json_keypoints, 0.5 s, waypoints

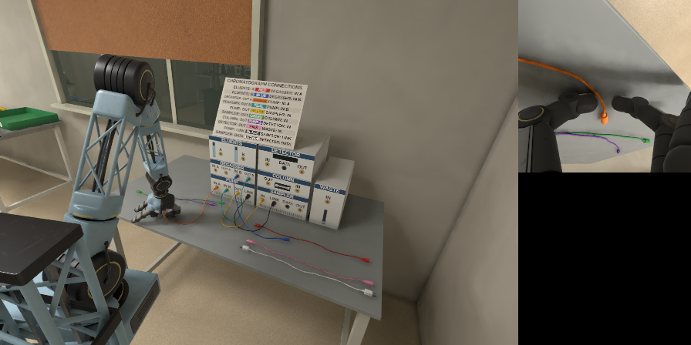R 592 99 10, 31 22 -93, -36 93 10, 18, tips 0 -22 158, 30 124 158, 0 20 160, -30 121 160. Base. Camera -340 -492 774, 88 13 -45, 16 -99 4
{"arm": {"points": [555.6, 72.5, 121.2, 599.3, 80.9, 8.2, 585.6, 116.3, 11.9], "thumb": [0.0, -21.7, 157.5], "index": [30.3, 124.1, 157.6], "middle": [0.0, 19.8, 159.6], "ring": [-30.3, 121.1, 160.2]}, "base": [0.0, 0.0, 0.000]}

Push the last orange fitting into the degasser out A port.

{"arm": {"points": [588.3, 85.2, 120.0, 631.8, 95.5, 7.0, 616.2, 130.6, 10.8], "thumb": [0.0, -21.7, 157.8], "index": [30.3, 125.8, 155.8], "middle": [0.0, 19.9, 159.5], "ring": [-30.3, 124.5, 157.0]}, "base": [0.3, 0.0, 0.000]}
